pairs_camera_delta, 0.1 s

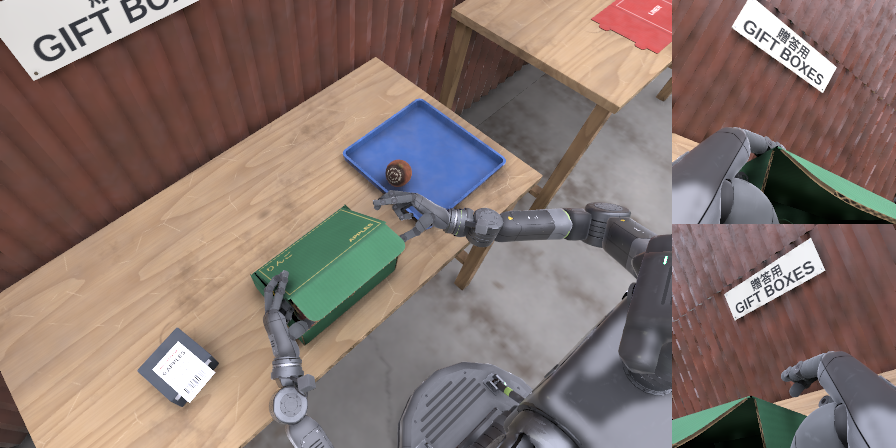R 121 -2 1032, -90 43 5, -43 -90 -1, 76, tips 15 5 125, 24 102 125, 6 91 126, -10 40 66, -21 39 60. L -70 149 956, 49 -67 55, 76 64 10, 96, tips 15 10 124, 24 -104 125, 6 -105 126, -10 -40 66, -21 -39 60. Camera 1855, -2 -51 -86

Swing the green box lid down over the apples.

R: position x=+25 y=-23 z=-26 rotation rx=+9.8 ry=+5.1 rz=-4.6 grip=-13 thumb thumb_x=+0 thumb_y=+8 thumb_z=+0 index index_x=+0 index_y=+2 index_z=-1 middle middle_x=+0 middle_y=-11 middle_z=+0 ring ring_x=+0 ring_y=+0 ring_z=+0 little little_x=+0 little_y=+0 little_z=+0 | L: position x=+1 y=+0 z=+1 rotation rx=+0.1 ry=+0.0 rz=-0.1 grip=-1 thumb thumb_x=+0 thumb_y=+0 thumb_z=+0 index index_x=+0 index_y=-1 index_z=+0 middle middle_x=+0 middle_y=+0 middle_z=+0 ring ring_x=+0 ring_y=+0 ring_z=+0 little little_x=+0 little_y=-1 little_z=+0
